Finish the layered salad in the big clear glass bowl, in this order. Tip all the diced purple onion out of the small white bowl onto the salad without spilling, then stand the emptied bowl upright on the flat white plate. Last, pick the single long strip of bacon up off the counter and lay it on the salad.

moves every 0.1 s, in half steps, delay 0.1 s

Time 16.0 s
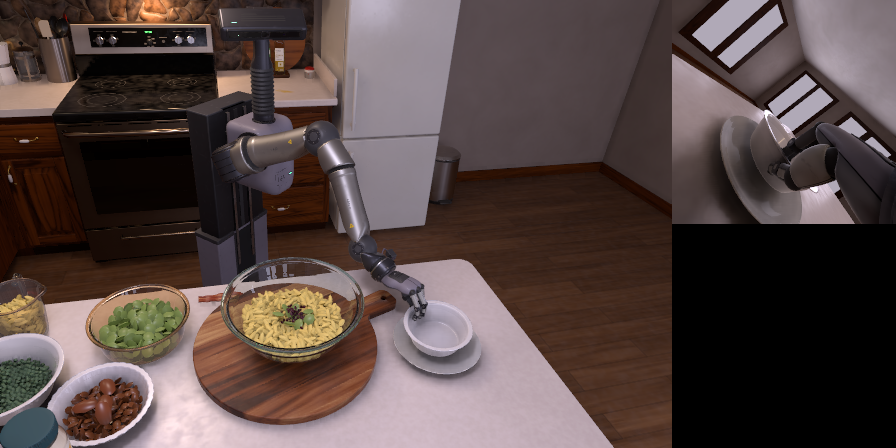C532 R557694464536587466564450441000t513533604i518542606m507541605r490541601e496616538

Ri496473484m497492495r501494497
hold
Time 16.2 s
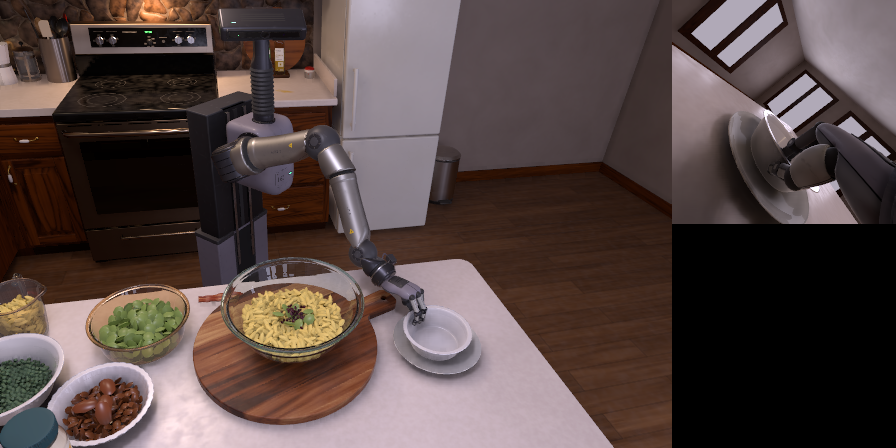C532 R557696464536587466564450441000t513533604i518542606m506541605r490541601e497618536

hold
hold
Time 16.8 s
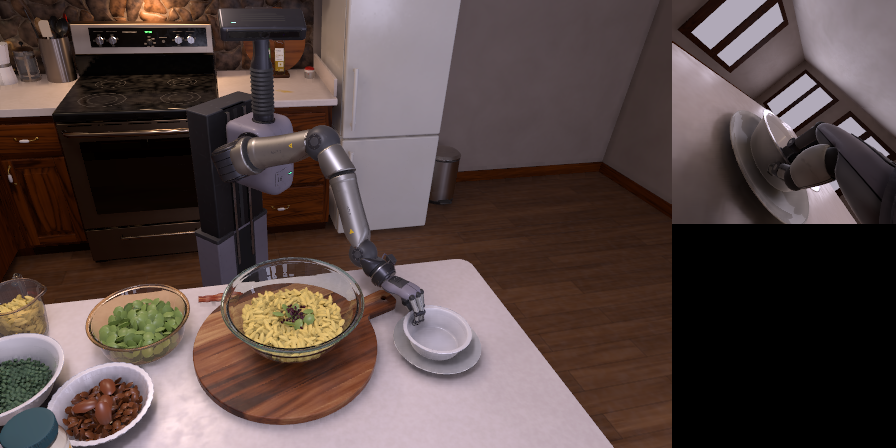C532 R557696464536587465564450441000t513532604i518543606m502541605r490542601e497619536

Rt500497499i500503500m499503499r500503500
Rt499496500i500503500m499504500r500504500
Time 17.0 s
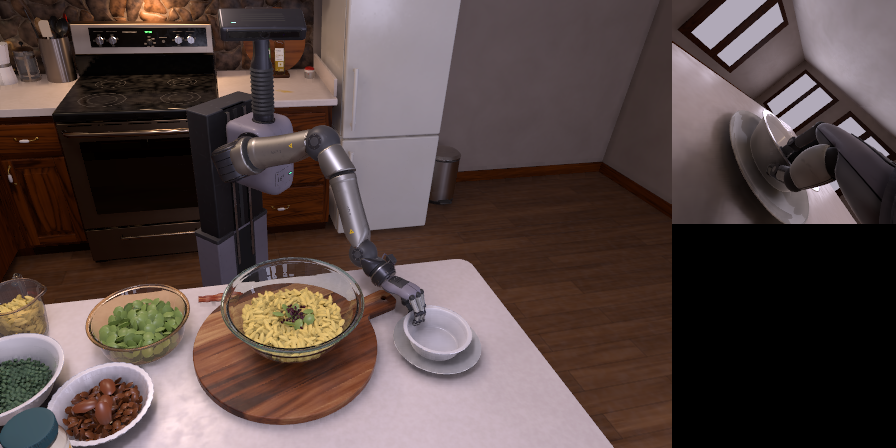C532 R557696464536587465564450441000t514530604i518544606m502542605r490543601e497619536

Rt499489500i500515499m499511500r500513501
Rt499490501i500515499m500514501r500510501
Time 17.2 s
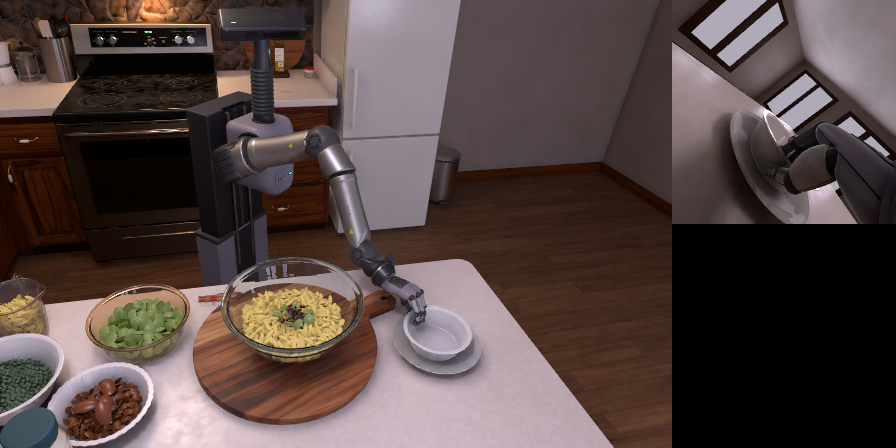C532 R557697464536587465564450441004t513529603i518546606m501544605r489545601e497619536

Rt500494501i500510499m501510500
Rm502506500r500505500
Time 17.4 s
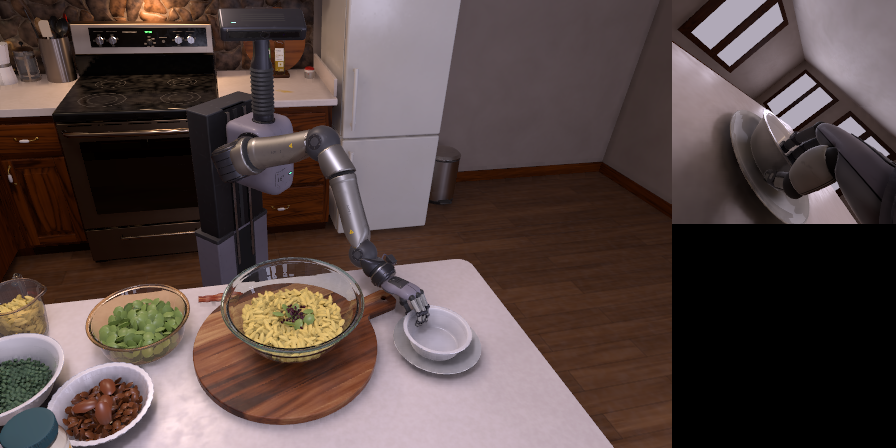C532 R557697464536587465564450441020t513522604i518556605m501552605r489554602e497619536

Rm502503500
hold
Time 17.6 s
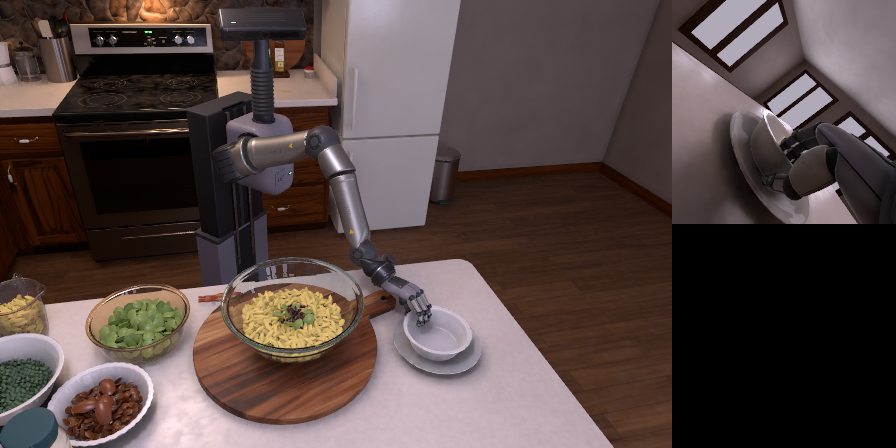C532 R557696464536587465564450441026t513520605i518559605m502557605r489556602e497619536

hold
hold
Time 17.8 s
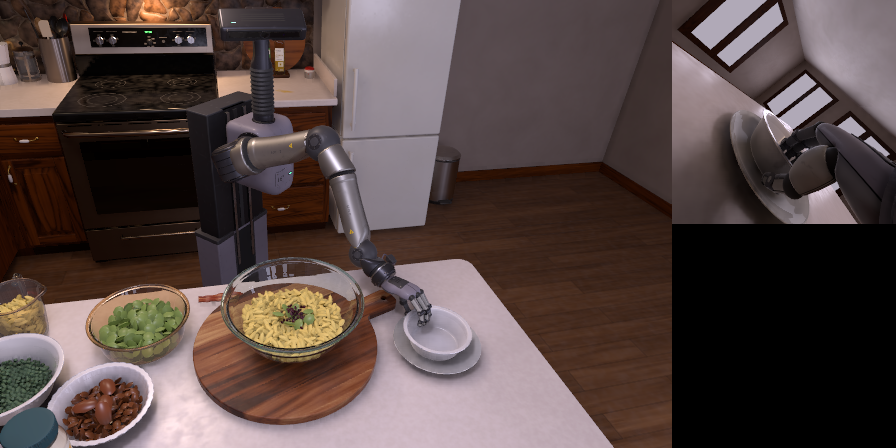C532 R557696464536587465564450441026t513520605i518558605m503559605r489559602e497619536

Ri500499500
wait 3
R497494503
R490478509e490476501
R482458517e478452504
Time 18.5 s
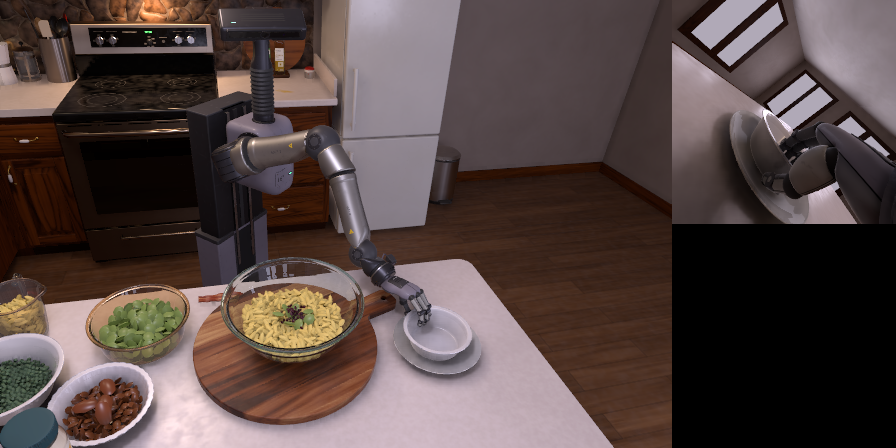C532 R557696464536587465564450441026t513520605i518558605m503559605r489559602e497618536

R476432525e469430515
R473414530
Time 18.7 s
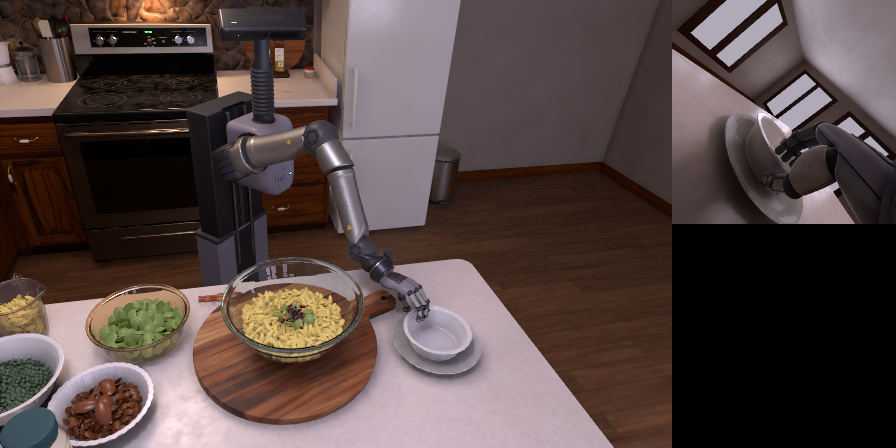C532 R555692465536587465564450441026t513520605i518558605m503559605r489559602e495615537

R476412527
R484424519
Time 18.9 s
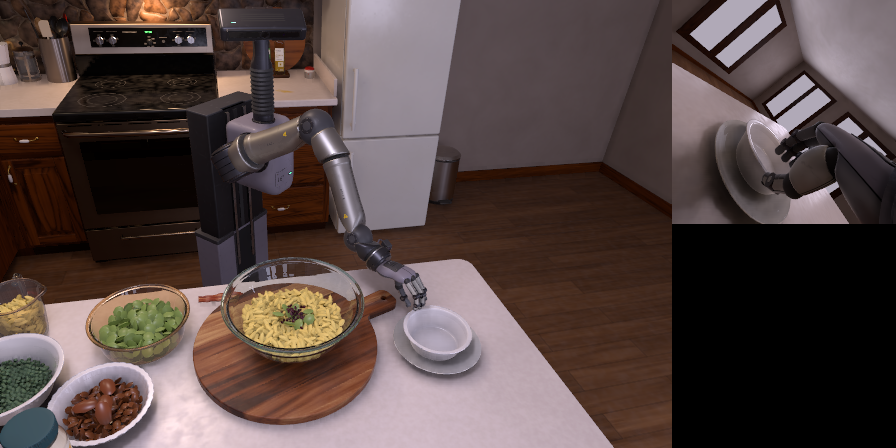C532 R553685468536587465564450441026t513520605i518558605m503559605r489559602e493609538

R492452510
R497476505
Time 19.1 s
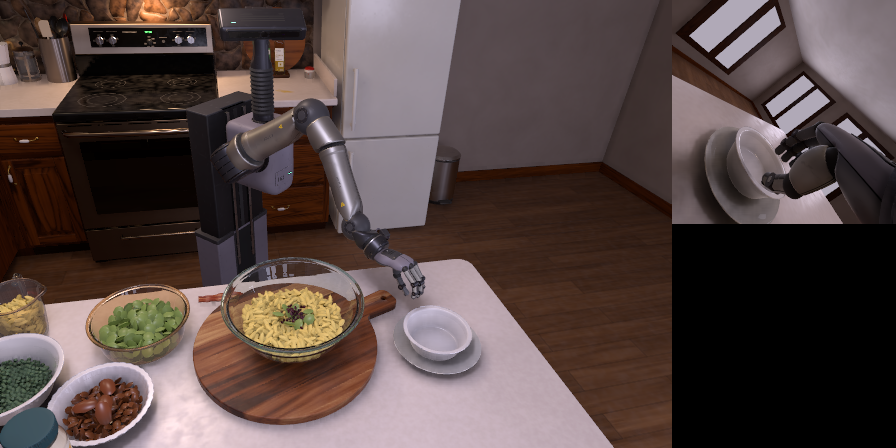C532 R552679469536587465564450441026t513520605i518558605m503559605r489559602e490603541

hold
hold
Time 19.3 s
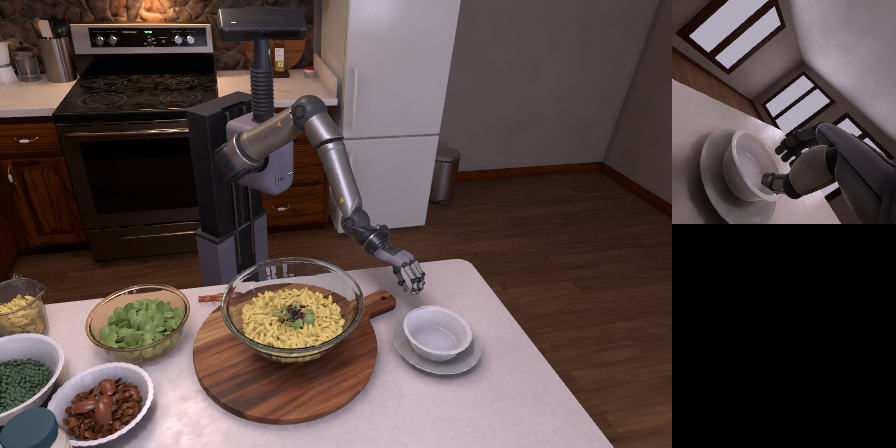C532 R552677469536587465564450441026t513520605i518558605m503559605r489559602e488601541

hold
Rt500499500i500502501m500499500
Rt500493501i499509502m500494497r500496498
Rt500482501i497520501m501484482r501482488
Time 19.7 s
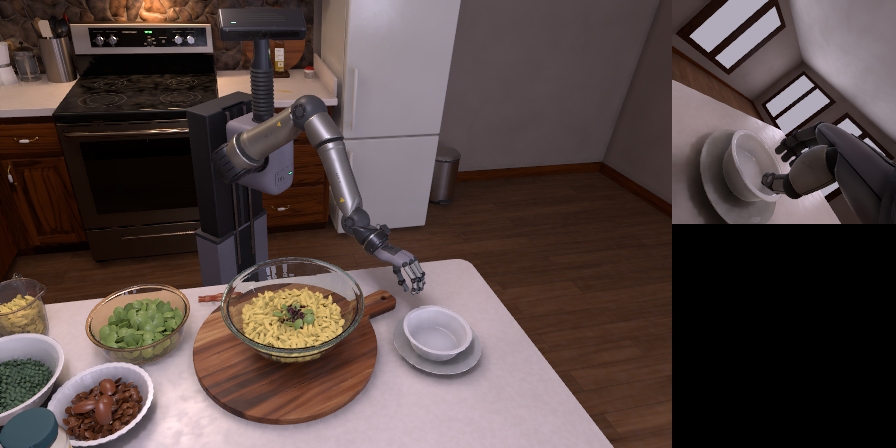C532 R552677469536587465564450441027t513519605i518560606m503558605r489559602e488601541

Rt500475499i496525498m502479467r502477473
Rt500477498i496521497m501486465r502481462
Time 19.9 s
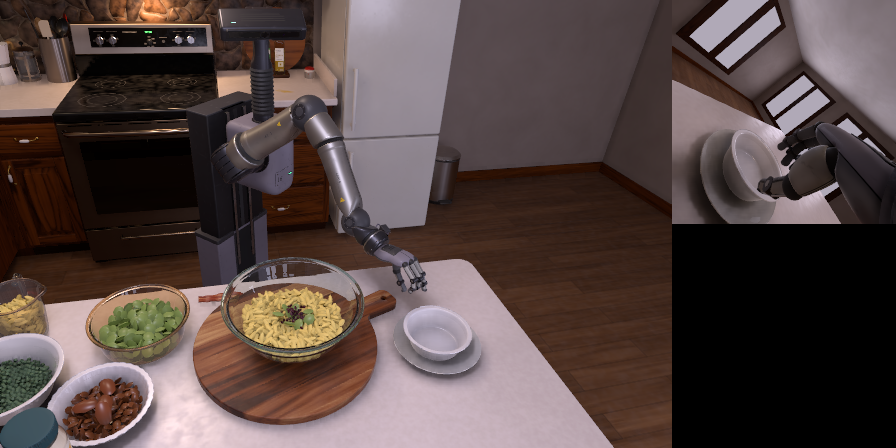C532 R552677469536587465564450441038t513508606i516573607m504546593r490546594e488601541

Rm501496479r501493467
Rm500499492r500499482
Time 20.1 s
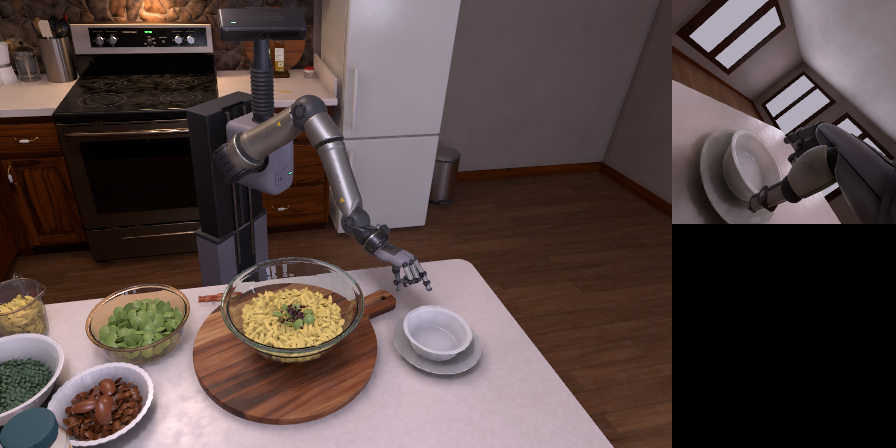C532 R552677469536587465564450441056t513493604i514587604m505537569r491533567e488601541

Rm500500496
Rr500500498
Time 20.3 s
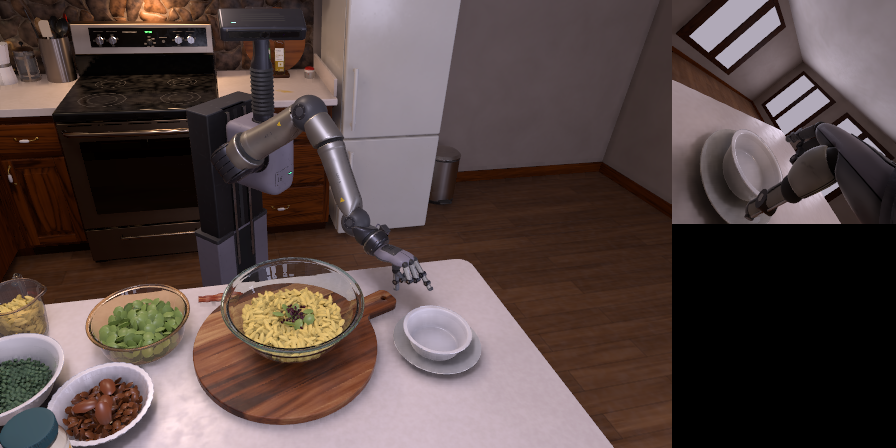C532 R552677469536587465564450441060t513490603i513589604m505537565r491534557e488601541

R488490503502502499500t500509500i499492502
R472476505506504498500t500513496i499488497
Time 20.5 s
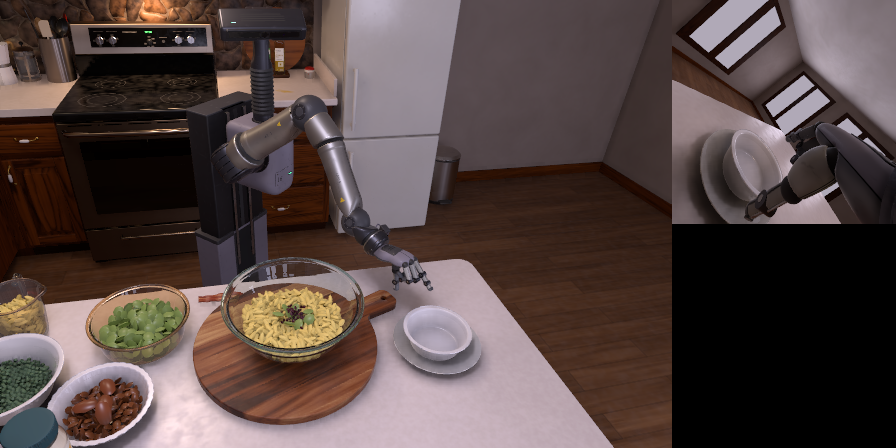C532 R552677469536587465564450441060t513490603i513589604m505537563r491534556e488601541

R447456510510508499500t500515489i500489494
R421436515516512498500t500512487i501488486
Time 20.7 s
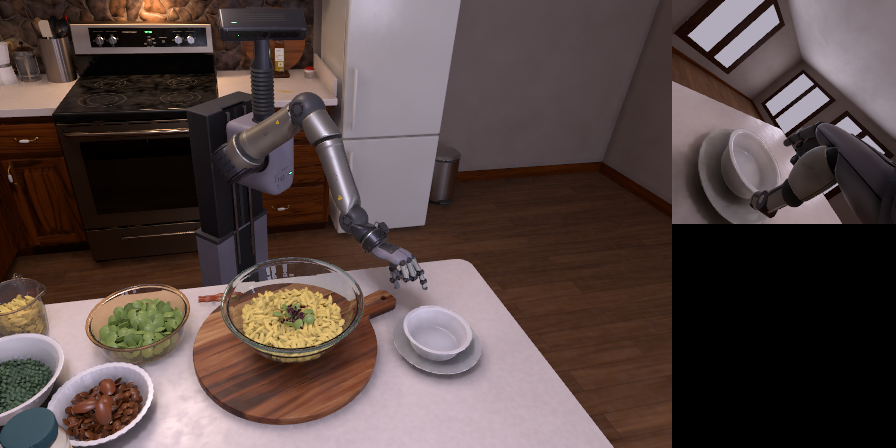C532 R549675470536587466563451439044t513501602i512578604m505537563r491534555e487599542

R401424518518514497500t501510491i501490490
R387420520522516496500t500504496i500497494
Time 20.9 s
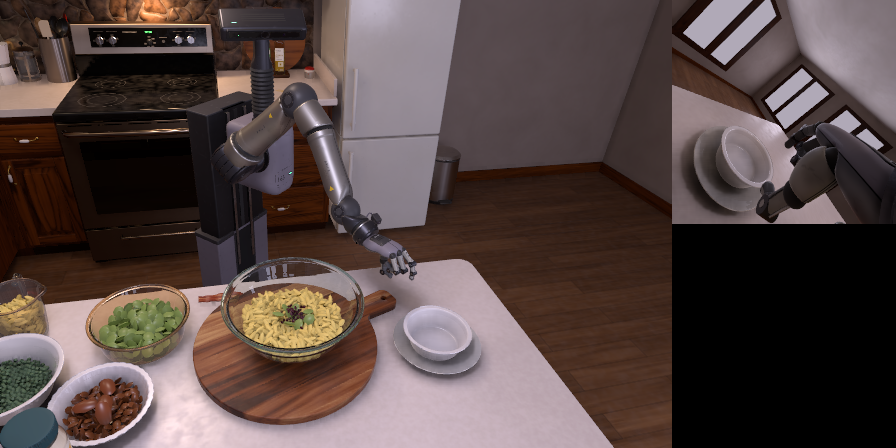C532 R542670471535588469560454435032t513509593i513571595m505537563r491534555e482594542

R380428522522516498500t500503498i500497498
R373438522524516498500t500504499m500500499
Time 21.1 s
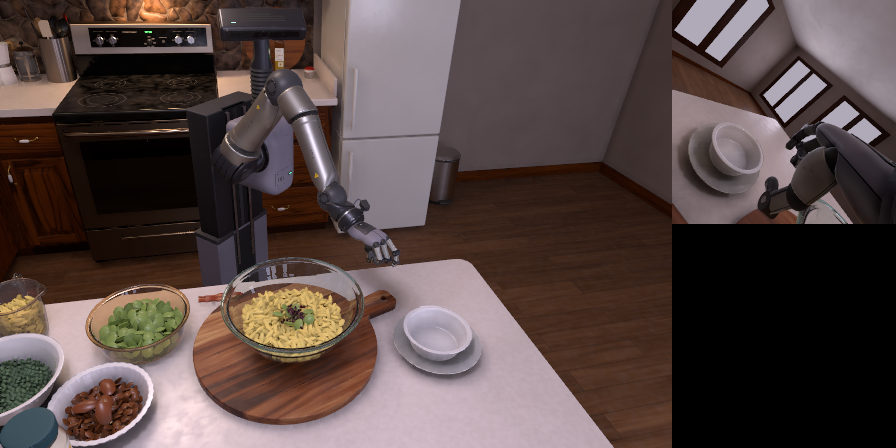C532 R533663472535590473556457430028t513512591i513568592m505537563r491534555e473587543

R382454522520514499500t501509498i501493498m500500498r500500498
R401472518516512500500t500502500i500498500m500500499r501500500e417468524
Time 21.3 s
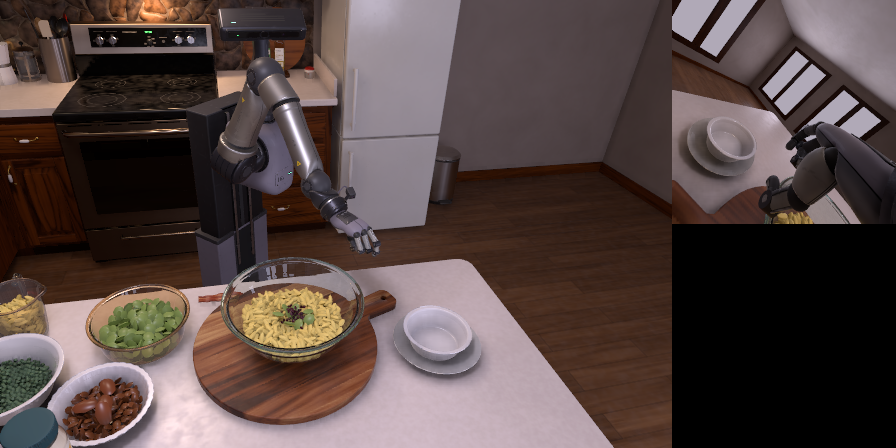C532 R522658474534591477552461424025t513514590i513566591m505537562r491534555e462581545

R421484515512510499500t500497500i500501500m500500501r500500501e474484549
R433490512512508499500m500500501r500500501e516496566
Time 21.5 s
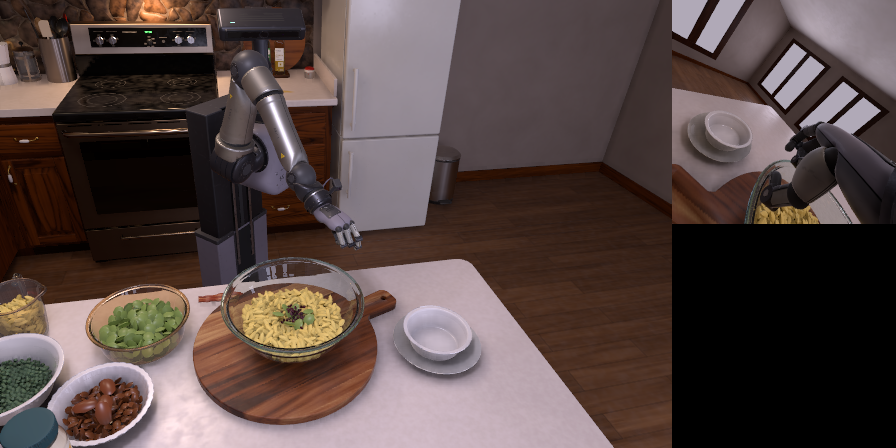C532 R513656475534592480550465421021t514517590i513564591m505537561r492534555e453577546

R427494513512508499500e534502574
R403496518516510500500e536506573
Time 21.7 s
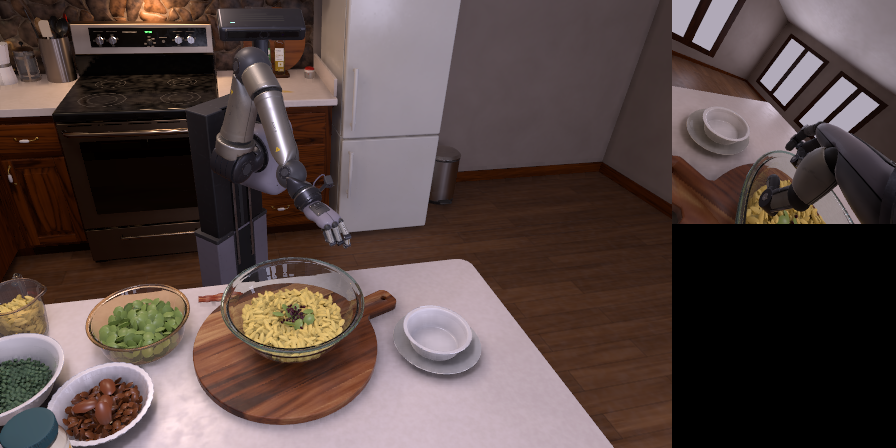C532 R508655476534592482548466419025t514514590i513566591m505537562r492534555e453576551

R380498522520514499500e530508564
R366500526524516498500e520506553
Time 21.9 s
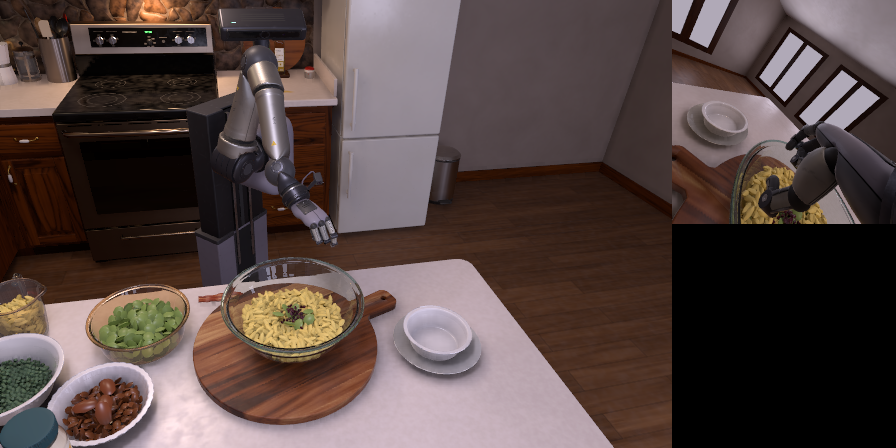C532 R499655477534593485545470416026t514513590i513566591m505537562r492534555e456577558

R362500527524516498500e507504535
R362500525524516498500e498500517
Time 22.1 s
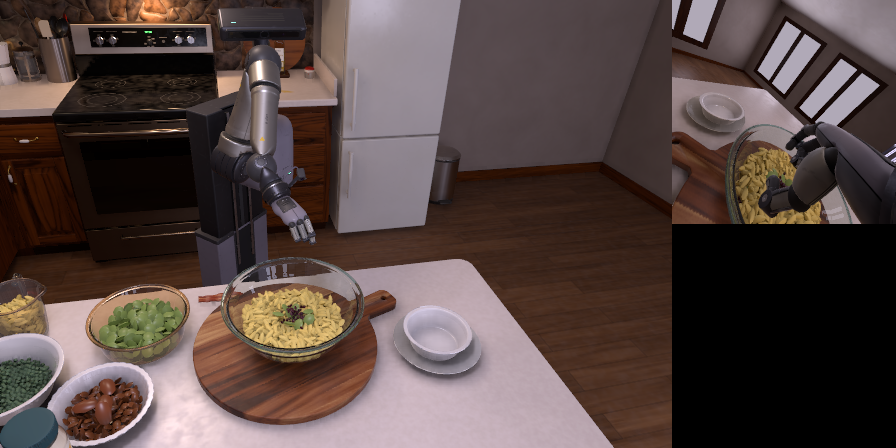C532 R488655479534593490541475412026t514513590i513566591m505537562r492534555e458578563

R362500525522516498500e490496503
R359502523523516500500e499498488
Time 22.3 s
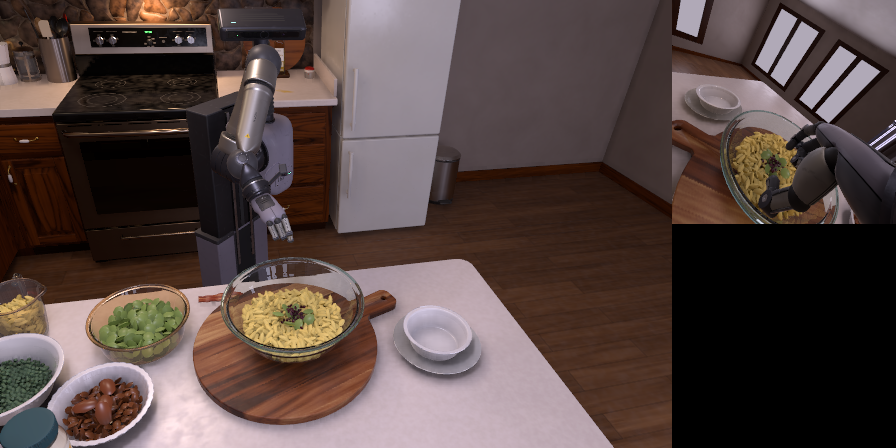C532 R476655481535594495537481409026t514513590i513566591m505537562r492534555e458578565

R361506523523516500500e510502468
R363516522523516500500e519506441
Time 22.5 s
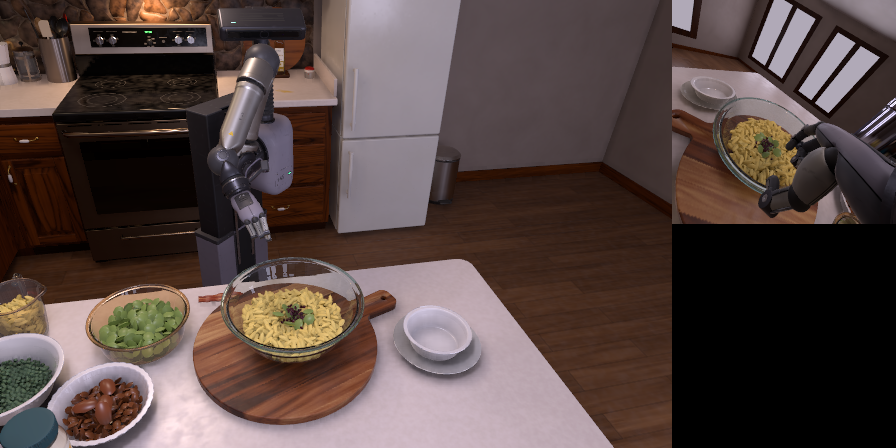C532 R464655483535594499532487406026t514513590i513566591m505537562r492534555e457577564

R371534522520514499500e520510412
R385562521516512500500e513518380
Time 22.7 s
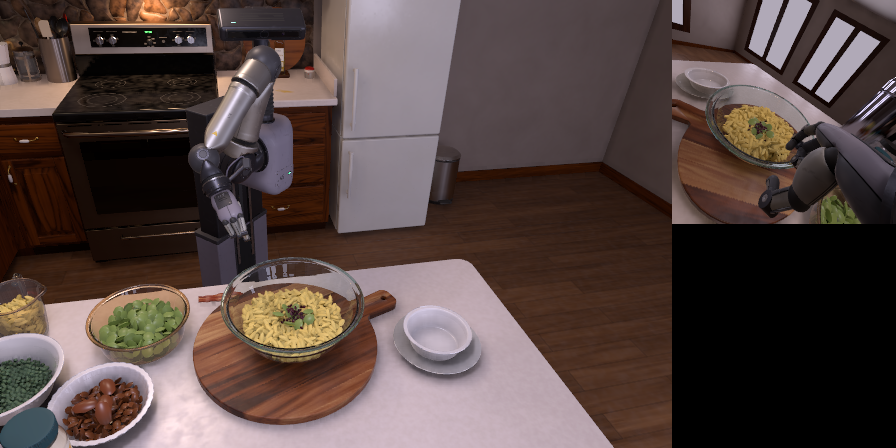C532 R453656486536593503528493404026t514513590i513566591m505537562r492534555e459578560

R405590515513510501500e506530353
R430614509e482536348
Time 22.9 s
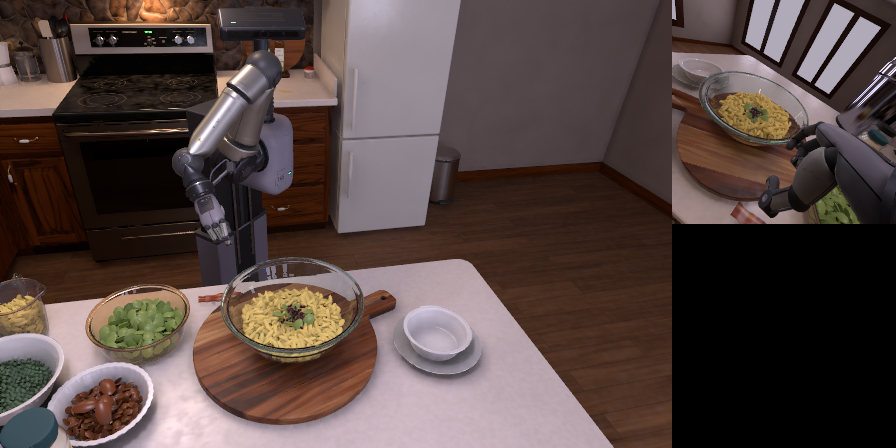C532 R443662487537593507525497403026t514513590i513566591m505537562r492534555e460578552

R452628505504504501500e452540353
R468634504
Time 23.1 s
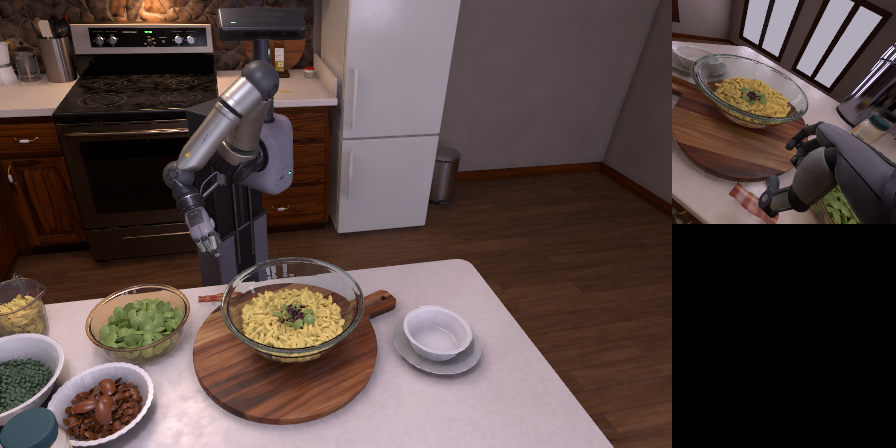C532 R437672488537593508523499403026t514513590i513566591m505537562r492534555e459581538

R479626508
R488604508
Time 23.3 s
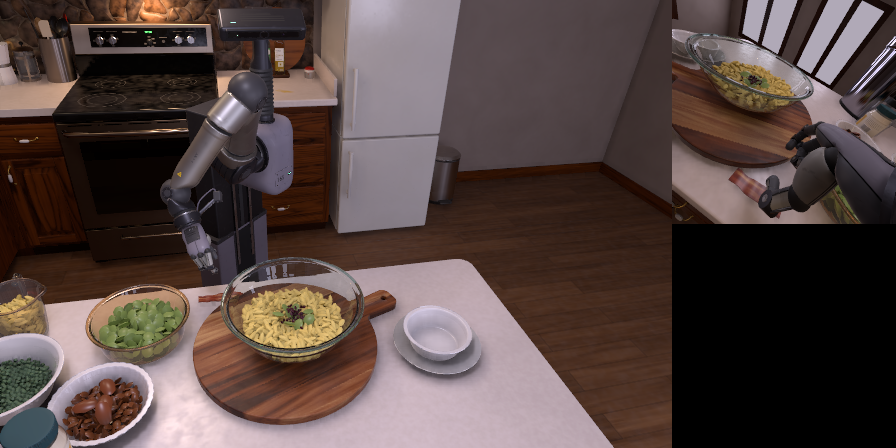C532 R435683488537592509523500403026t514513590i513566591m505537562r492534555e454585527

R493574506
R497540505
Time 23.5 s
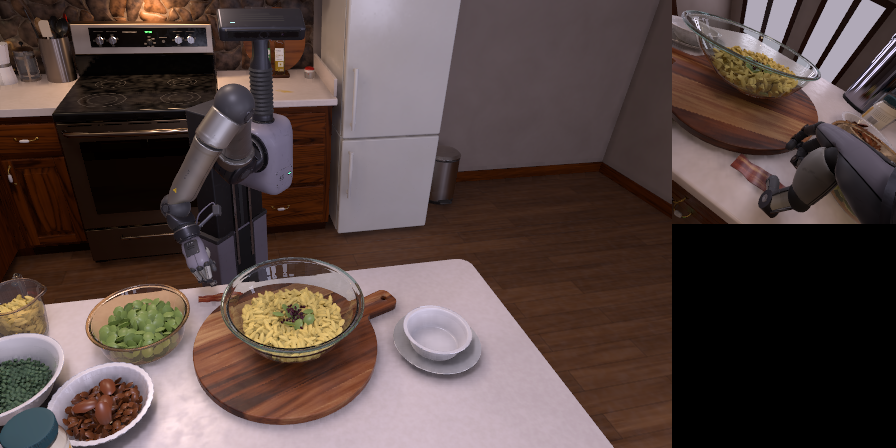C532 R434692488537592509523500403026t514513590i513566591m505537562r492534555e448589518

hold
hold
